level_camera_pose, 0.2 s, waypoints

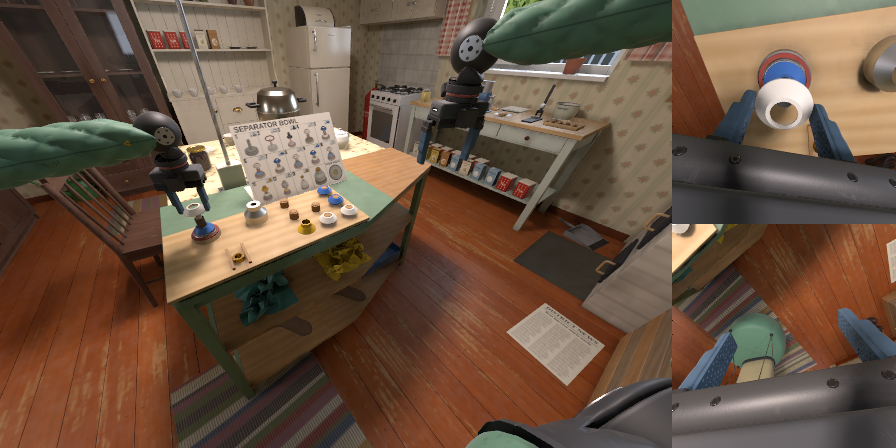R 264 208 536, 0 100 0, 97 0 23, 110. L -409 361 537, 0 100 0, 97 0 23, 59. Camera 1262, 0 62 79, 100 0 0
R566552384500600500597500523110 L398590384500600500597500523059

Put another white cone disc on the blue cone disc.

L398595384500600500597500522053
